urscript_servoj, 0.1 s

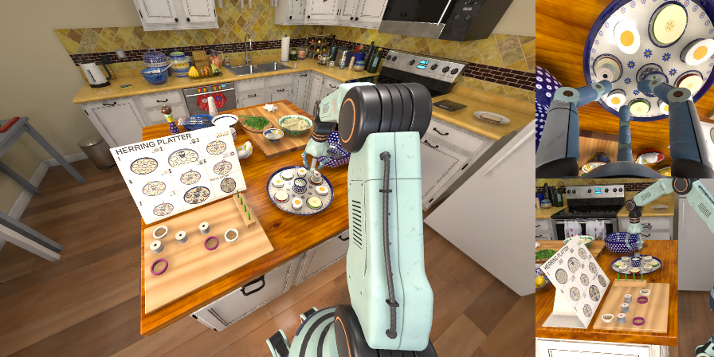R joints 30 30 81 4 62 -106, 478 -280 105, 0 0 -100, 28 96 0, 43, tips 0 -30 146, 25 15 146, -26 15 146. Torso joints 276. Base. Camera 45 171 616, 64 -33 -70, -47 -89 0
servoj([0.5269, 0.5206, 1.4220, 0.0734, 1.0839, -1.8448])
rq_move(177)
set_thumb([0.000, -0.030, 0.146])
set_index([0.025, 0.015, 0.146])
set_middle([-0.026, 0.015, 0.146])
set_torso([0.276])
set_base([0.000, 0.000, 0.0000])

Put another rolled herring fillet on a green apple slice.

servoj([0.4501, 0.4464, 1.5163, 0.0659, 1.0629, -1.7672])
rq_move(176)
set_index([0.026, 0.015, 0.146])
set_base([0.000, 0.000, -0.0001])
